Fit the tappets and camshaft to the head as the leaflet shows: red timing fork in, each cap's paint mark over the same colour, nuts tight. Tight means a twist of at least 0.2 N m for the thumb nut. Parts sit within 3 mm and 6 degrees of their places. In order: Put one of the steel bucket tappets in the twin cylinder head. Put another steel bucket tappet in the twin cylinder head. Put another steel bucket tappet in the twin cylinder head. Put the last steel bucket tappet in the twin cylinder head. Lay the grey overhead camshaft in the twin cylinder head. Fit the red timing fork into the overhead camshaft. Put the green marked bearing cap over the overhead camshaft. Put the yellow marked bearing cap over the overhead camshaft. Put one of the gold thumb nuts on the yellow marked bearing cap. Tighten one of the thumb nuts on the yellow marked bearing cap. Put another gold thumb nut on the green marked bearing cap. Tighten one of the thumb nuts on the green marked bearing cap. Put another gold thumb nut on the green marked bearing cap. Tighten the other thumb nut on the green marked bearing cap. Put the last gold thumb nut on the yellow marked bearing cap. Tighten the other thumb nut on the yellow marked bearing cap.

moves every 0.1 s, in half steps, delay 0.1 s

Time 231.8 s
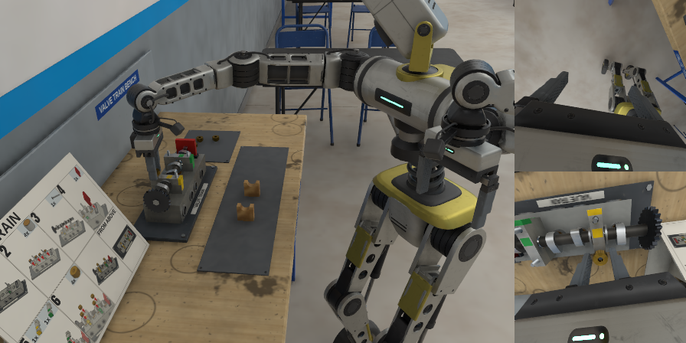C530 R424658519500600500509500400034e485599556 L576616413500600500454500589110e645573397

R500500500500376500500
R500500500500378500500
R500500500500378500500
R500500500500378500500
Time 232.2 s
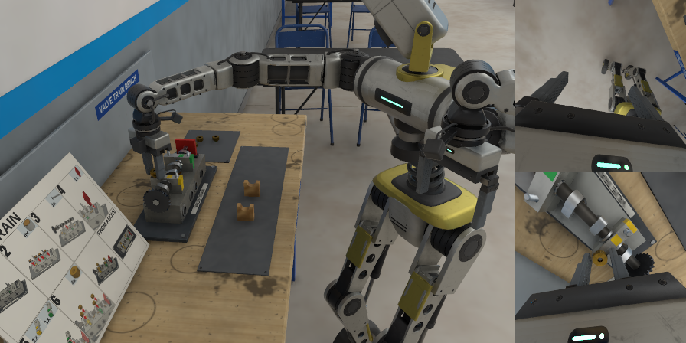C530 R425658518500600501583500445034e485600557 L576617413500600500454500589110e645573397

R500500500499378498500
R500500500499378498500
R500500500500378500500
R500500500500378500500
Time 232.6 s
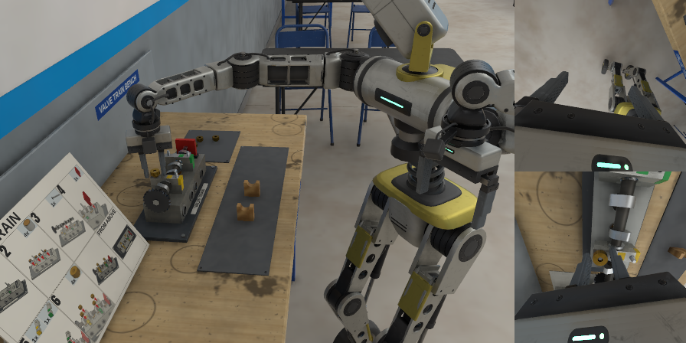C530 R425657518500600500595500530034e485600557 L576617413500600500454500589110e645573397

R500500500500378500500
R500500500500378500500
R500500500500384500481
R500500500500418500500
